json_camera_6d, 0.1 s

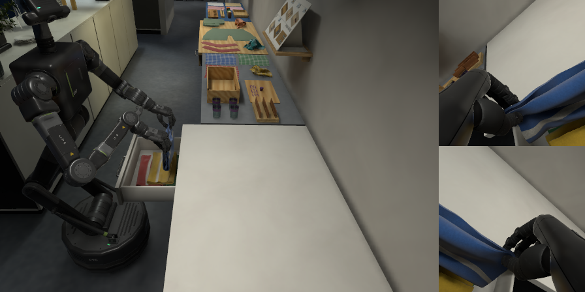R -264 14 1334, 19 78 60, 98 -17 -8, 0, tips 18 41 124, 24 58 126, 3 54 125, -13 50 122, -28 52 109. L -271 -105 1490, 18 78 60, -98 17 8, 4, tips 16 -36 125, 23 -55 127, 3 -56 126, -13 -48 122, -27 -49 109. Base. Camera 1731, 4 -79 -61
{"right": {"position": [-0.264, 0.014, 1.334], "rotation": [-0.035, -0.606, 0.794, 0.982, -0.168, -0.085], "gripper": 0.000, "thumb": [0.018, 0.041, 0.124], "index": [0.024, 0.058, 0.126], "middle": [0.003, 0.054, 0.125], "ring": [-0.013, 0.050, 0.122], "little": [-0.028, 0.052, 0.109]}, "left": {"position": [-0.271, -0.105, 1.490], "rotation": [0.036, 0.607, -0.794, -0.982, 0.168, 0.084], "gripper": 0.004, "thumb": [0.016, -0.036, 0.125], "index": [0.023, -0.055, 0.127], "middle": [0.003, -0.056, 0.126], "ring": [-0.013, -0.048, 0.122], "little": [-0.027, -0.049, 0.109]}, "base": [0.000, 0.000, 0.000]}

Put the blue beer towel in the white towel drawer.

{"right": {"position": [-0.260, 0.027, 1.347], "rotation": [-0.043, -0.609, 0.792, 0.980, -0.179, -0.085], "gripper": 0.000, "thumb": [0.020, 0.073, 0.107], "index": [0.020, 0.039, 0.117], "middle": [0.004, 0.045, 0.120], "ring": [-0.013, 0.050, 0.122], "little": [-0.027, 0.052, 0.109]}, "left": {"position": [-0.268, -0.091, 1.503], "rotation": [0.036, 0.609, -0.792, -0.981, 0.174, 0.089], "gripper": 0.000, "thumb": [0.020, -0.073, 0.106], "index": [0.019, -0.031, 0.116], "middle": [0.004, -0.046, 0.121], "ring": [-0.013, -0.047, 0.121], "little": [-0.028, -0.050, 0.109]}, "base": [0.000, 0.000, 0.000]}
